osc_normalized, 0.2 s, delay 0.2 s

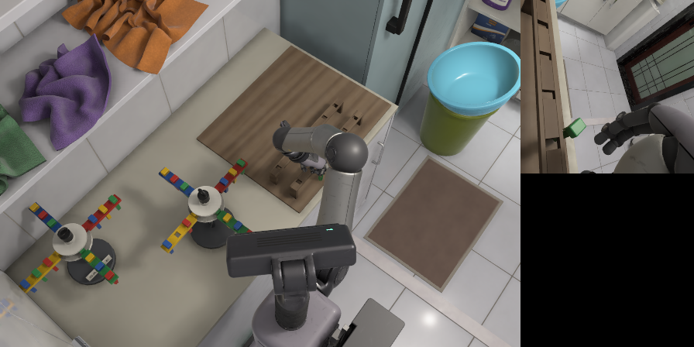R 293 -431 898, 6 7 -100, -80 -59 -9, 28, tips 13 19 104, 20 59 105, 5 59 105, -8 34 55. Base. Camera -100 219 2282, 32 -35 -88, -78 -63 -4

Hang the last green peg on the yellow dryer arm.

[0.002, -0.005, -0.002, 0.001, -0.002, -0.005, 0.31, 0.000, 0.000, 0.000, 0.000, 0.000, 0.000, 0.000, 0.000, 0.000, 0.000, 0.000, 0.000, 0.000, 0.000, 0.000]
